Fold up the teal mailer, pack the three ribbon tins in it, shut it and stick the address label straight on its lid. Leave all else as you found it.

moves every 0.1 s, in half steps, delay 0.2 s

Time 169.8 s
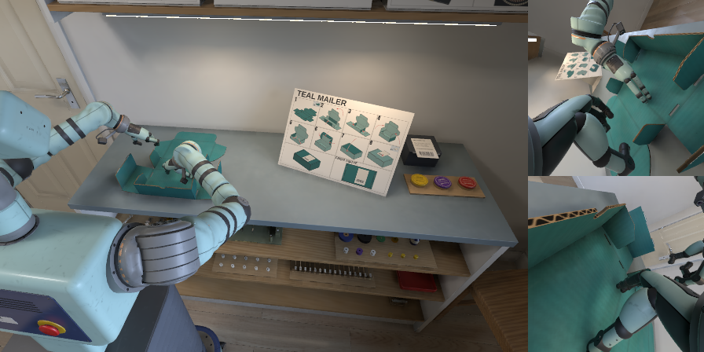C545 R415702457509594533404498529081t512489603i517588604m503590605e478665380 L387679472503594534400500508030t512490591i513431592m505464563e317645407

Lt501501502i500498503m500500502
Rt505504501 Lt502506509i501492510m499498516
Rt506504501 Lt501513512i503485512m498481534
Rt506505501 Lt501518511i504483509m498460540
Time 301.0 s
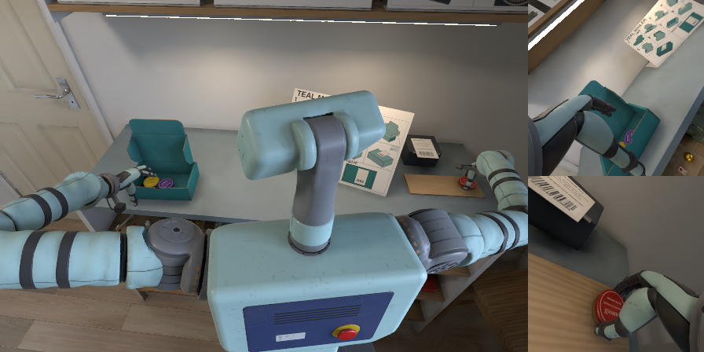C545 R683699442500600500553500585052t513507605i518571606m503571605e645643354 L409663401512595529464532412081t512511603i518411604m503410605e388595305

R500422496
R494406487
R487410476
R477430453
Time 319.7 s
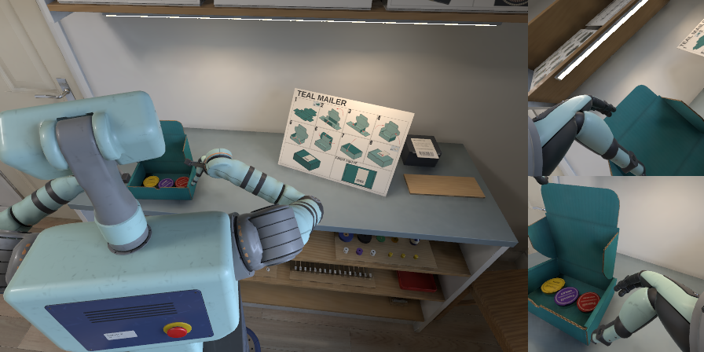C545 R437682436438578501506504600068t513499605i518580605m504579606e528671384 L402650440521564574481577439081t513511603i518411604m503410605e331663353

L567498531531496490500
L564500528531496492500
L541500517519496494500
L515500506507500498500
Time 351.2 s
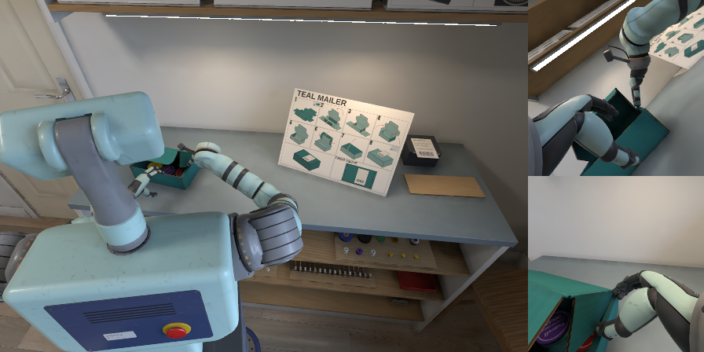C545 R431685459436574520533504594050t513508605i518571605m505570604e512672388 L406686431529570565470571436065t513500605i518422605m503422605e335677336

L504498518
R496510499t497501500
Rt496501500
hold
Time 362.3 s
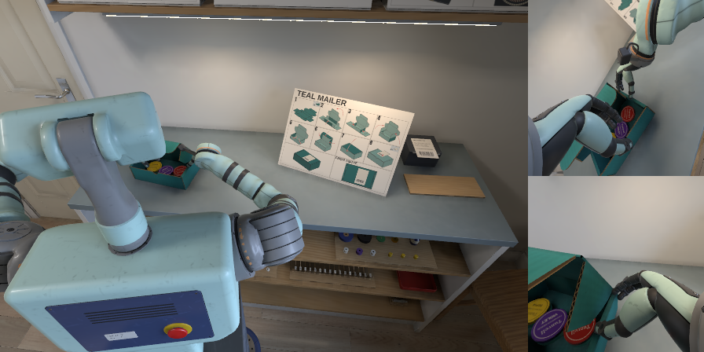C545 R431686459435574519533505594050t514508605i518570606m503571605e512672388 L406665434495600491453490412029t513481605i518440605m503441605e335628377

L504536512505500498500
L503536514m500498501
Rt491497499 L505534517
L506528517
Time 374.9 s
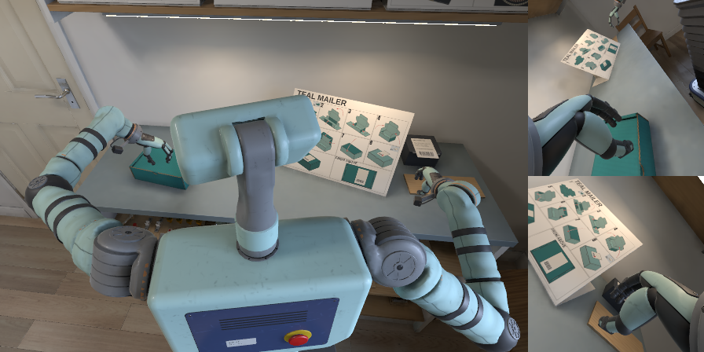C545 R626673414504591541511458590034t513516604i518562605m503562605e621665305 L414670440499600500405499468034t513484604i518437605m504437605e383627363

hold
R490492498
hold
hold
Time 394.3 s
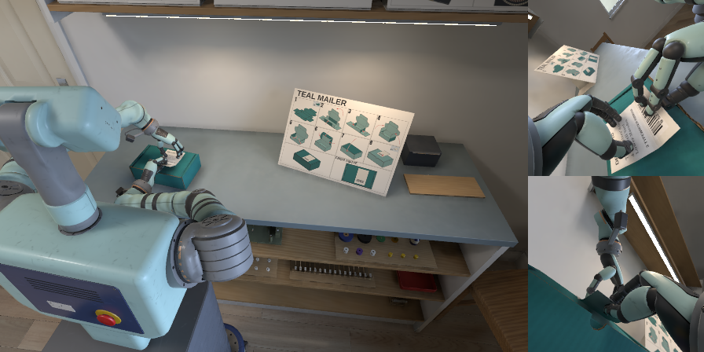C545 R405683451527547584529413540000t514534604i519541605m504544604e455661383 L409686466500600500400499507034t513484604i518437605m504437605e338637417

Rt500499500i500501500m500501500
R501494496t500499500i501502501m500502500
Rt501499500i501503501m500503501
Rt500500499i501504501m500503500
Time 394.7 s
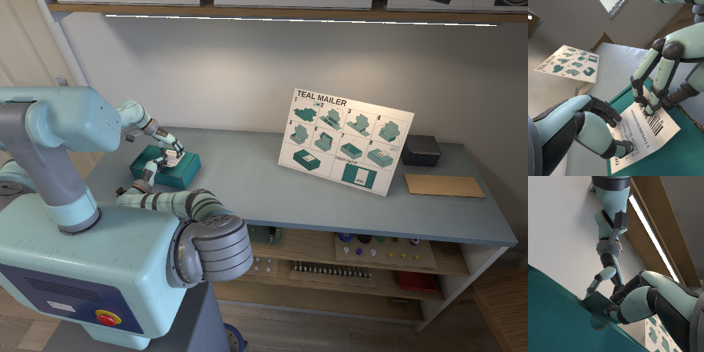C545 R405683451527547584529413540000t514531605i518540605m504545604e455661383 L409686466500600500400499507034t512484605i518437605m503438605e338637417

Rt500496499i500508501m500506500
Rt499490499i500516501m500511501 Lm500499501
Rt499489499i500513500m500509501 Lm500498501
Rt499490499i499513500m500505501
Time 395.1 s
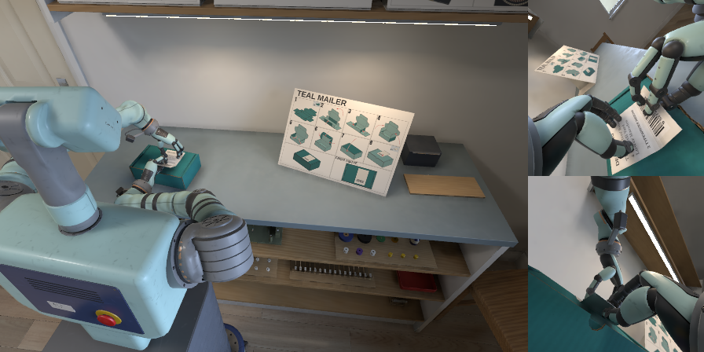C545 R405683450527547584530413539011t513526605i519546607m504551605e455661384 L409686465500600500400500507034t512484605i518437605m503438605e338638417

Rt500493499i499505499
hold
Rt500493500 Lt501499500
R497500490
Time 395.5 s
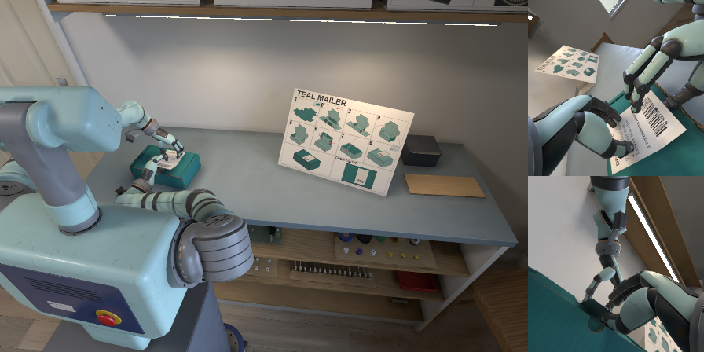C545 R405683451527547584530413539022t513522603i518557606m504556605e455661384 L409686466500600500400500507034t513484605i518437605m503438605e338638417

R495498485t499492501 Lm500497501
R494498481
R494494475
R498484454494496498500t498492501 Lt499498500
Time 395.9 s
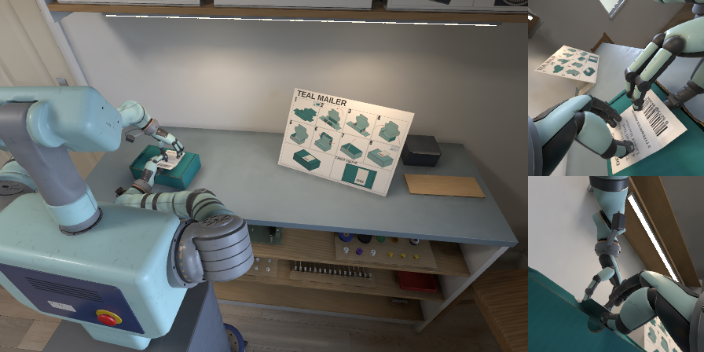C545 R405683450527547584530413539023t514521604i518556606m504556605e455662384 L409686466500600500400500507035t514485605i518437605m504438605e338638417

R505472436488494498500
R525464439482492496500t497497500e560512509 Lt495499500m499497501
R540462451477488494500t497501499 L499510497t494500500m499497501
R546460457475486493500t496503499e574528491 L494494481t492501500m500499500
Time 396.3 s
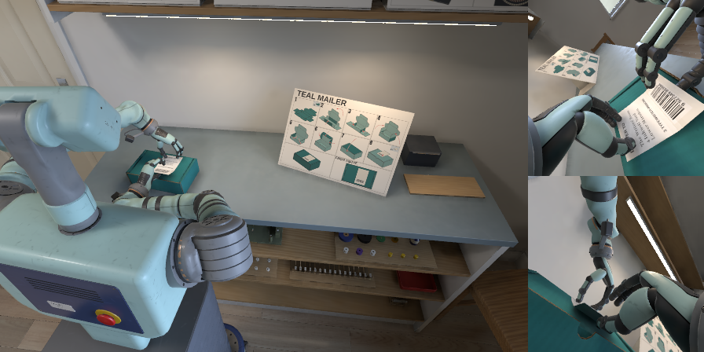C545 R407679439525553581526416547031t515513605i518556606m504556605e464664385 L409685465500600500400500506033t518482604i518437605m504436606e337638416

R545464463477488494500t499507500e561542473 L487476459t493502500i499501500m500501500
R530476477t501507500e534528478 L482482444t498502500m500502499
L480502437t501502500
R502496494501500498500 L488516457t502501500m500501500
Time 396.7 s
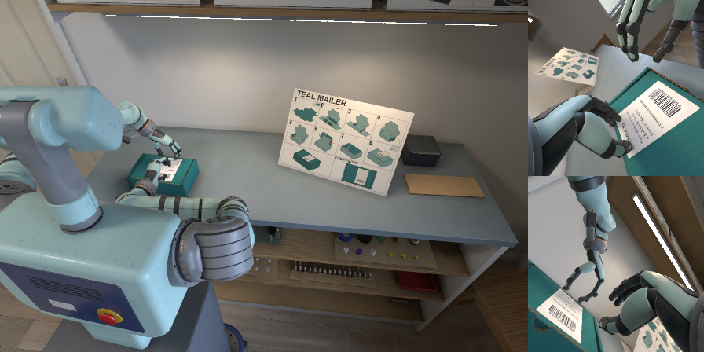C545 R416672432520564574518423562025t512519605i518556606m504556605e477670382 L407683458500600501400500506034t510483604i517438605m503436606e330636414

L497522486t502501500i501500500
Rt500501500 L503516499
L500502500
L489466500499498502500t501499500i500499500
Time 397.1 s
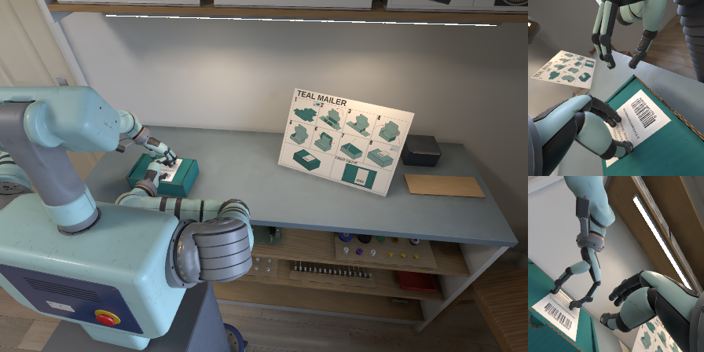C545 R416672432521564574517423562023t513521605i518556606m504556605e477670382 L406686453501600501400501506034t512485604i518438605m503438605e327637411

L474426501499494502500
L443426505500486500500
L412450506500478500500
L395464506500476500500
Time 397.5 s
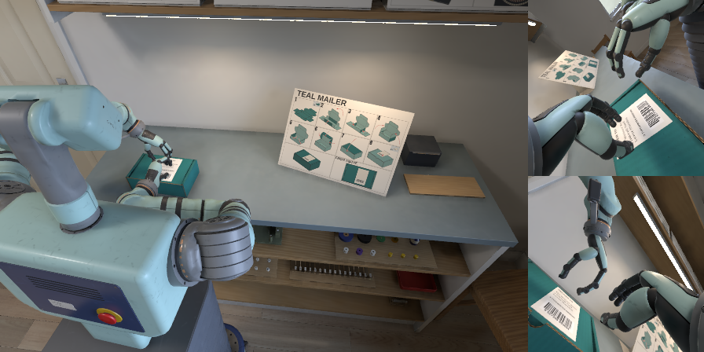C545 R416672432521564574517423562022t513522605i518556606m504556605e477670382 L401677454500600500400500503035t513484604i518438605m503437606e324633411

L393470507498476499500
L396472511497474501500
L405474510499476502500
L443482505499486502500
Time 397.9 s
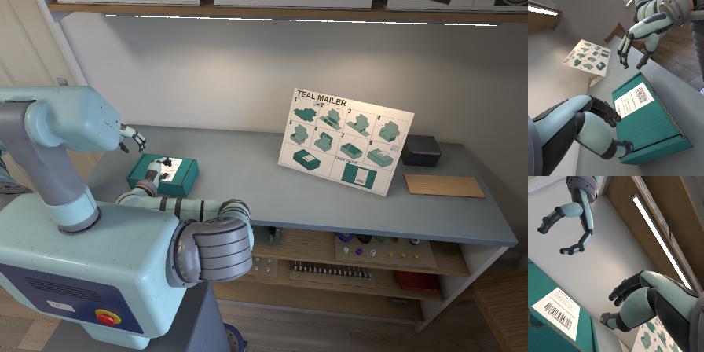C545 R415672432521564574517423562022t513522605i518556606m504556605e477670382 L378669455501600500401501484035t513484604i518438605m503437606e310625400

hold
L501498498
hold
hold
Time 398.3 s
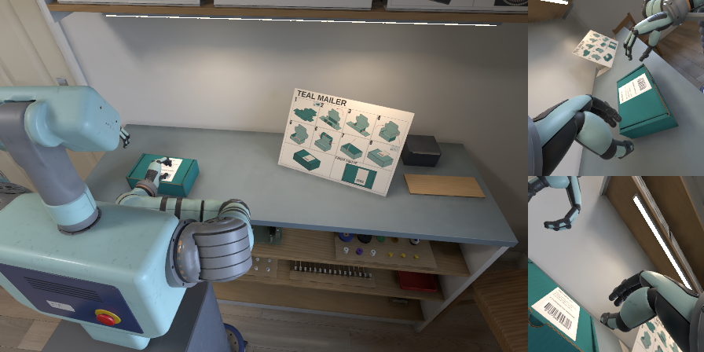C545 R416672432521564574517423562022t513522605i518556606m504556605e477670382 L368667457500600500403500475035t513484604i518438605m503437606e304621394

L501496496
hold
R501498498
L503496497
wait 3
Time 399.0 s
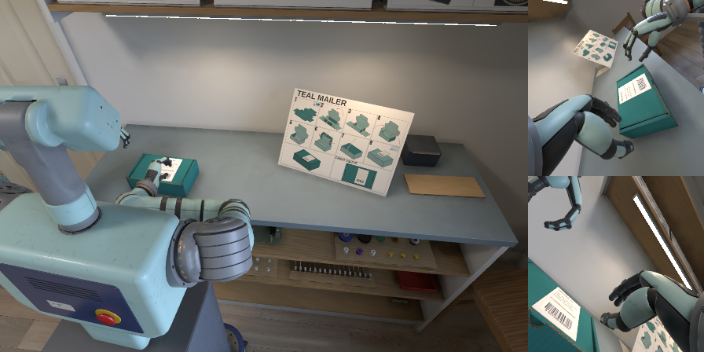C545 R416672432521564574517423562022t513522605i518556606m504556605e477670382 L368667456500600500403500476035t513484604i518438605m503437606e304621394

R538492495493498502500t500495500i500505500m500505500 L542506479500508500500e510504512
R575486493486496503500t500490500i500511500m500511500 L581516460500516500500e521512525
R590484493483496505500t500487500i500514500m500514500 L598518455502518501500
R590484493483496505500 L599520456501518498500
R588482494483494505500e591470495 L595524456501518498500
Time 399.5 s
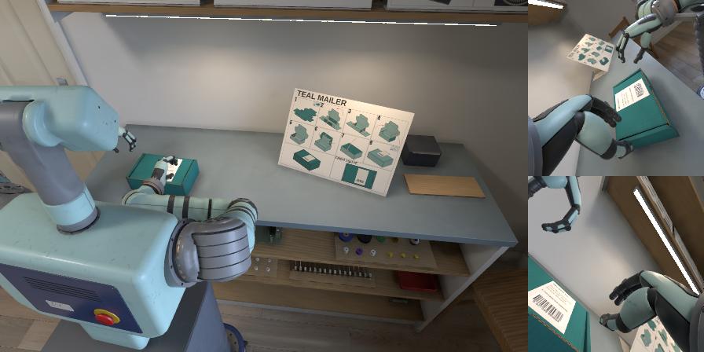C545 R425671431518569570517428567034t512516605i518563606m504563606e490669382 L379669451500600500401500483035t513484604i518438605m503437606e307623398

R586482493482494504500e593464492 L590530459501516498500
R586484493482496504500e590468480 L581546466500510500500
R581486494484496503500e583474471 L567560476500506500500
R551488495e550484480 L541546487
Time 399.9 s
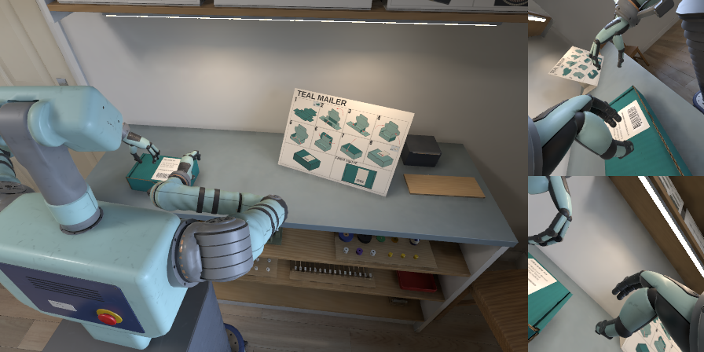C545 R444668430512579560516438577050t512509605i518571606m504571606e511663379 L399676443500600500400500495035t513484604i518437605m503437606e317631406

Re515494493 L513526494
L499516497
L497512497
L499508497
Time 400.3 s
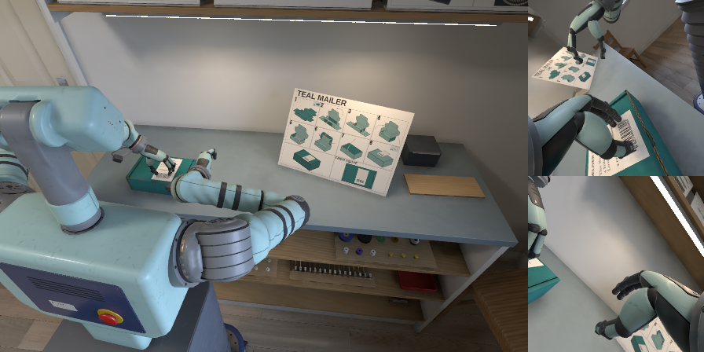C545 R453667430511582556515443581050t512508605i518571606m504571606e517661377 L407685441500600500400500497035t513484604i518437605m503437606e320635408

hold
hold
hold
Lm501500501
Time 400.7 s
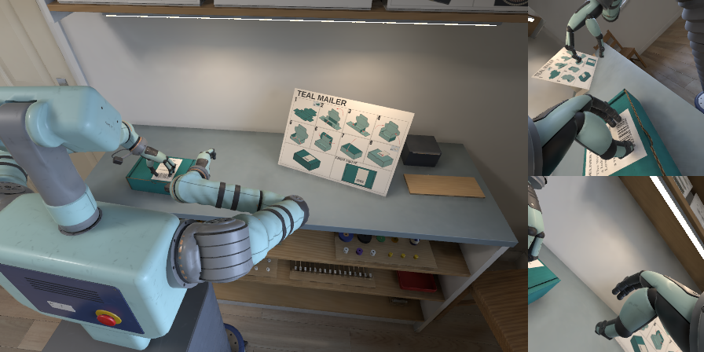C545 R453667430511582556515443580050t512508605i518571606m504571606e517661377 L407686441501600500400501497035t513485604i518437605m503437605e320636408

hold
R502498501 Lt500498500
hold
R500498500
hold
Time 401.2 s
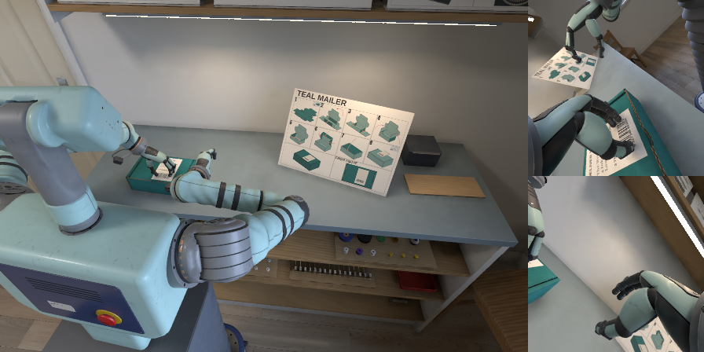C545 R453667430511582556515443580050t512508605i518571606m504571606e517661377 L407686441501600501400501497035t513485604i518438605m504437605e320636408

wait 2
L497492497t499505500i500493500m500493501
L494472498t499508500i500492500m500489501
L487440500500498500500
L474422501500494500500t500504500m500496500
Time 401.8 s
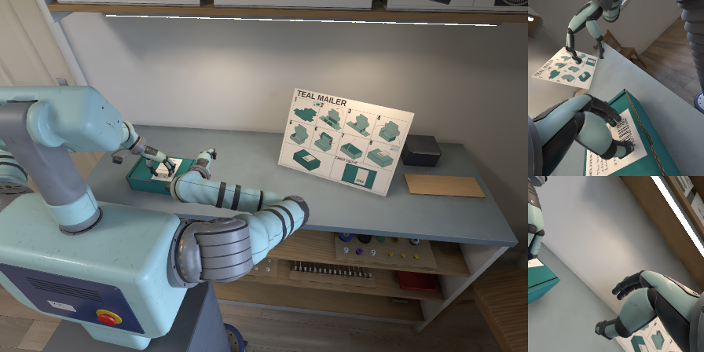C545 R453667430511582556515443581050t512508605i518571606m504571606e517661377 L406684441500600500400500497043t512488604i518433605m504432606e320635408

L445438503500490500500m500501499
L419464506500484500500
L405478510500482500500
L402482511500482500500
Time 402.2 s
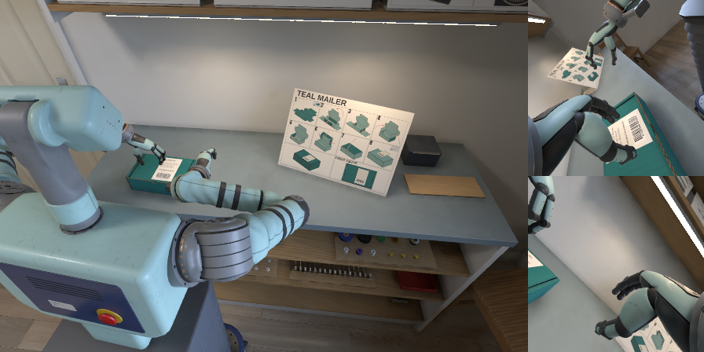C545 R453667430511582556515443580050t512508605i518571606m504571606e517661377 L397672442501600501400501491050t512492604i518430605m504428605e314627405

L402484511497480501500
L404484512497480501500
L404484512499480502500
L414484509501482503500
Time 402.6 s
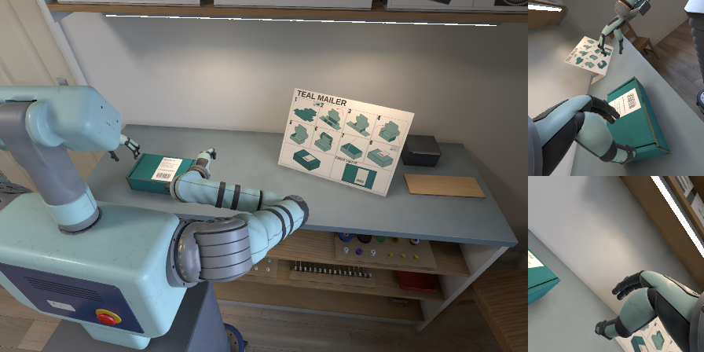C545 R453667430511582556515443581050t512508605i518571606m504571606e517661377 L373669445501600500403501474050t512492604i518430605m504429605e300618389

L447490504500490500500
L483494500
hold
hold
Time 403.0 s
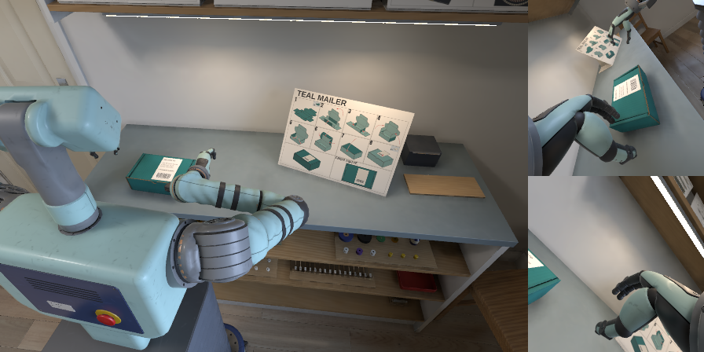C545 R453667430511582556515443580050t512508605i518571606m504571606e517661377 L360667446501600500406501466050t512492604i518430605m504429605e296614382

hold
hold
hold
hold
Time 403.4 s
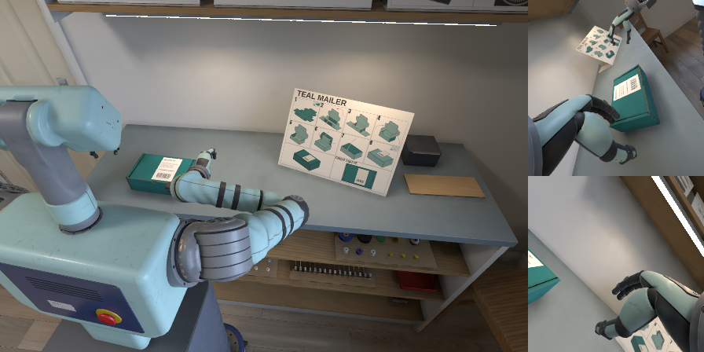C545 R453667430511582556515443581050t512508605i518571606m504571606e517661377 L361667446501600500406501467050t512492604i518430605m504429605e296613382

hold
hold
hold
hold
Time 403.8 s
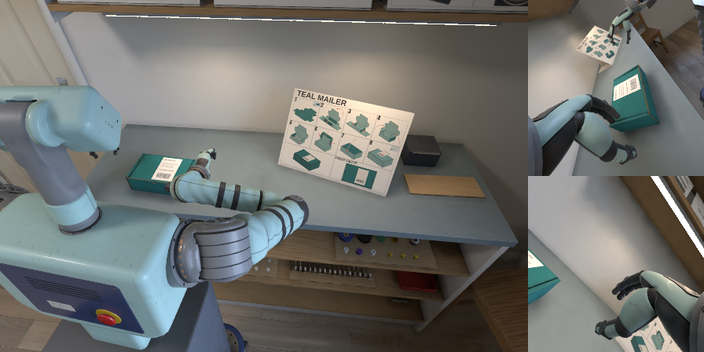C545 R453667430511582556515443581050t512508605i518571606m504571606e517661377 L361667446501600500406501467050t512492604i518430605m504429605e296613382

hold
hold
hold
hold
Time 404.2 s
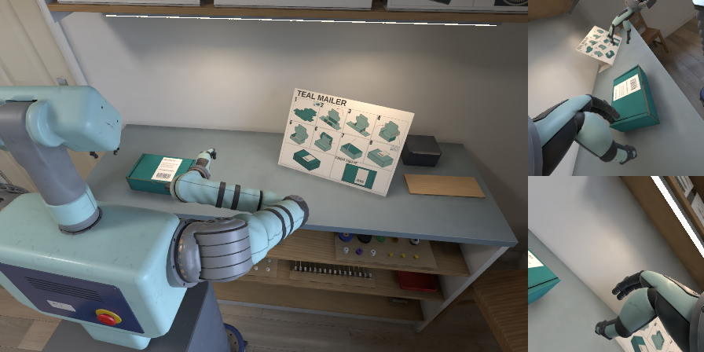C545 R453667430511582556515443581050t512508605i518571606m504571606e517661377 L361667446501600500406501467050t512492604i518430605m504429605e296613382

done
